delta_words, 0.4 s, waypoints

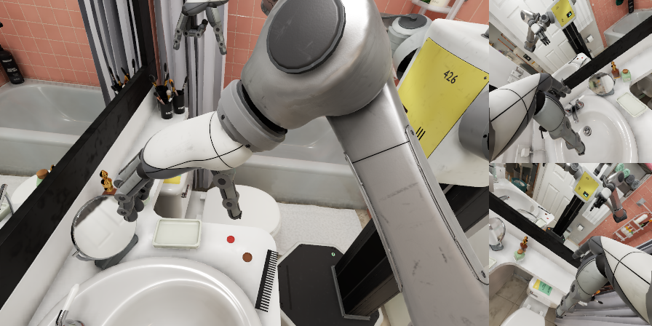R -91 237 693, 0 100 0, -100 0 4, 74, tips 9 -10 133, 16 112 134, 7 47 80, -11 42 73. L -43 262 206, 0 100 0, 100 0 -4, 104, tips 9 10 133, 25 -112 135, 6 -113 135, -11 -113 131. Camera 660, 8 67 74, 99 -11 0

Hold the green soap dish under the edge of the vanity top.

R right 4 down 6 near 3 ccw 3 close 11t501508501i500488502m500500500r500501499 L down 10 away 6 tipnear 1 cw 3 tipleft 1 close 2t500494501i500503501m500502500r500502500
